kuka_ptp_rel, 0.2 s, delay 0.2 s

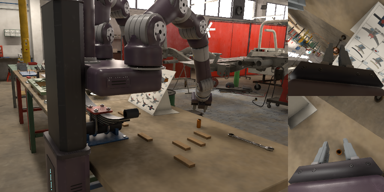R joints -18 55 44 58 126 29 26, 558 68 100, 45 56 -70, 78 -62 0, 43. L joints 35 4 84 65 97 39 -112, 485 318 219, 71 -27 -65, -1 92 -39, 20. Torso joints 857. Base. Camera -355 -861 425, 51 83 -20, 85 -52 2

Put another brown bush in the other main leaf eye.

R: PTP_REL {A1 0.08, A2 0.13, A3 -0.15, A4 -0.04, A5 -0.20, A6 -0.02, A7 0.14}
L: PTP_REL {A1 -0.07, A2 0.02, A3 -0.09, A4 -0.01, A5 -0.03, A6 -0.04, A7 0.13}
L: GRIP(0.0)
